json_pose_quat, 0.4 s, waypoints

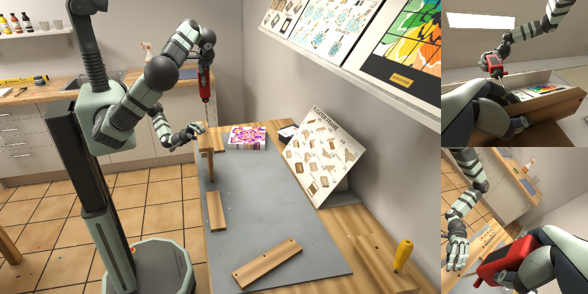R 432 -55 469, -3 -1 -100, 17 99 -1, 35, tips 13 13 104, 17 61 105, 3 61 105, -11 60 102. L 397 -45 235, 48 -88 -4, -6 1 -100, 12, tips 14 -26 104, 19 -50 106, 3 -51 104, -10 -52 102. Base. Camera 186 -1081 816, 24 82 -53, 95 -32 -7
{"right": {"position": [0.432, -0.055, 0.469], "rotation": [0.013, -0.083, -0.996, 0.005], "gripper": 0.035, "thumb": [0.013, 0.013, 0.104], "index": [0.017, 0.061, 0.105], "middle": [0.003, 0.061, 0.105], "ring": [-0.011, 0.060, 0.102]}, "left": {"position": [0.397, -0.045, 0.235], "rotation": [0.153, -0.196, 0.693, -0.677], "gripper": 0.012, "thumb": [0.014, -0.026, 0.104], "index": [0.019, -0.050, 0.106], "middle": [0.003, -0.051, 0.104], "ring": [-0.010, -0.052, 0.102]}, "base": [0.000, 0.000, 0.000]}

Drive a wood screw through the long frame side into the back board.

{"right": {"position": [0.430, -0.049, 0.470], "rotation": [0.013, -0.083, -0.996, 0.003], "gripper": 0.020, "thumb": [0.018, 0.066, 0.075], "index": [0.017, 0.029, 0.090], "middle": [0.003, 0.046, 0.100], "ring": [-0.009, 0.051, 0.100]}, "left": {"gripper": 0.000, "thumb": [0.017, -0.053, 0.092], "index": [0.017, -0.034, 0.098], "middle": [0.003, -0.046, 0.102], "ring": [-0.009, -0.049, 0.101]}}
